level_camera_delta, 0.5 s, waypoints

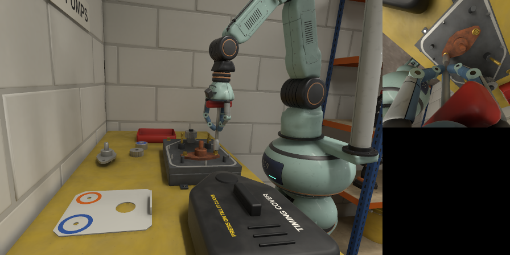R 97 143 716, 0 100 0, -51 0 86, 6, tips 0 -11 146, 10 5 146, -10 5 146. Base. Camera 1161, 1 21 98, 100 -5 0

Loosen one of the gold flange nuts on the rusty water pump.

R499506499500500500499t497517490i479486483m519488487 B500500500
